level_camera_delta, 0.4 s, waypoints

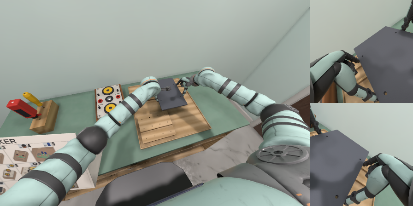R 173 492 493, -25 97 -6, -26 -1 97, 58, tips 11 -9 102, 13 89 104, 5 36 62. L 16 494 449, 24 97 8, 28 1 -96, 59, tips 10 8 102, 13 -91 103, 5 -36 63. Base. Head -17 47. Camera 634, 2 79 61, 100 -3 0

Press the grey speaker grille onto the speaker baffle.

R496500498500498501485t506502501i507497502m500500500 L505499500500501499498t503498500i506498499m500500500 B500500500
